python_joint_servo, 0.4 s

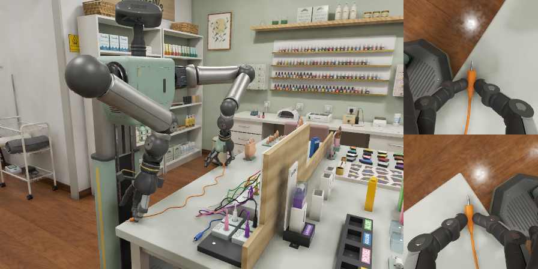R joints 99 45 -129 131 -78 -9 24, 315 -308 869, -16 -28 -95, -86 50 -1, 5, tips 0 -13 145, 23 86 140, 0 10 146, -23 87 140. L joints 98 44 -128 131 -79 -9 24, 315 302 868, -15 28 -95, 87 49 1, 6, tips 0 13 145, 23 -90 139, 0 -11 146, -23 -88 140. Torso joints 768. Base. Camera 915 -890 1323, -51 83 -23, 85 53 1
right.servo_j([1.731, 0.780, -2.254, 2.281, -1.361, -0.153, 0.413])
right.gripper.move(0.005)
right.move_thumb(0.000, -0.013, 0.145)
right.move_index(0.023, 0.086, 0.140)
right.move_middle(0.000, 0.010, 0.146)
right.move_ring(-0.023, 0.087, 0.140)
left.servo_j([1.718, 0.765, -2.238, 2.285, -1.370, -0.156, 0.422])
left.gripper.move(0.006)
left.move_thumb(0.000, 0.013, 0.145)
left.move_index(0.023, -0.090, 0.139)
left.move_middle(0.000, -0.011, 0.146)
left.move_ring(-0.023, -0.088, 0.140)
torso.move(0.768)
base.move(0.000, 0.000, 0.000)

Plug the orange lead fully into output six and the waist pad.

right.servo_j([1.729, 0.766, -2.263, 2.267, -1.357, -0.138, 0.415])
right.gripper.move(0.000)
right.move_thumb(0.000, -0.010, 0.144)
right.move_index(0.023, 0.087, 0.140)
right.move_middle(0.000, 0.004, 0.144)
right.move_ring(-0.023, 0.086, 0.140)
left.servo_j([1.714, 0.750, -2.243, 2.269, -1.369, -0.140, 0.424])
left.gripper.move(0.000)
left.move_thumb(0.000, 0.010, 0.143)
left.move_index(0.023, -0.093, 0.137)
left.move_middle(0.000, -0.006, 0.144)
